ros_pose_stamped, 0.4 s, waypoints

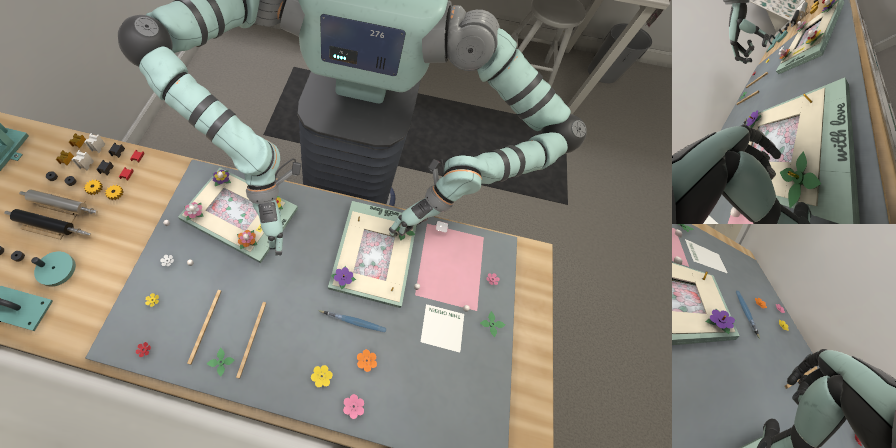R 517 -76 105, 0 0 -100, 91 42 0, 30, tips 13 11 91, 13 69 91, 5 37 62. L 378 208 46, 0 0 -100, -71 70 0, 38, tips 13 -5 95, 12 -75 96, 5 -36 62. Base. Camera 866 120 911, -46 -9 -88, -25 97 4
right_pose: {position: {x: 0.5172, y: -0.0758, z: 0.1051}, orientation: {x: 0.538, y: 0.843, z: 0.002, w: 0.001}}
right_gripper: {position: 0.0296}
right_thumb: {thumb_x: 0.0130, thumb_y: 0.0105, thumb_z: 0.0906}
right_index: {index_x: 0.0128, index_y: 0.0685, index_z: 0.0913}
right_middle: {middle_x: 0.0054, middle_y: 0.0370, middle_z: 0.0621}
left_pose: {position: {x: 0.3780, y: 0.2082, z: 0.0457}, orientation: {x: -0.385, y: 0.923, z: 0.001, w: 0.002}}
left_gripper: {position: 0.0377}
left_thumb: {thumb_x: 0.0127, thumb_y: -0.0051, thumb_z: 0.0951}
left_index: {index_x: 0.0124, index_y: -0.0746, index_z: 0.0956}
left_middle: {middle_x: 0.0054, middle_y: -0.0363, middle_z: 0.0620}
base: {forward: 0.0000, left: 0.0000, turn_left: 0.000}

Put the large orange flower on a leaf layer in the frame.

right_pose: {position: {x: 0.5160, y: -0.0831, z: 0.1052}, orientation: {x: 0.539, y: 0.842, z: -0.001, w: 0.000}}
right_thumb: {thumb_x: 0.0134, thumb_y: 0.0110, thumb_z: 0.0903}
right_index: {index_x: 0.0125, index_y: 0.0685, index_z: 0.0912}
right_middle: {middle_x: 0.0054, middle_y: 0.0371, middle_z: 0.0613}
left_pose: {position: {x: 0.4380, y: 0.1813, z: 0.0964}, orientation: {x: -0.440, y: 0.898, z: 0.001, w: 0.002}}
left_gripper: {position: 0.0371}
left_thumb: {thumb_x: 0.0126, thumb_y: -0.0050, thumb_z: 0.0948}
left_index: {index_x: 0.0128, index_y: -0.0736, index_z: 0.0956}
left_middle: {middle_x: 0.0054, middle_y: -0.0363, middle_z: 0.0617}
base: {forward: 0.0000, left: 0.0000, turn_left: -0.001}
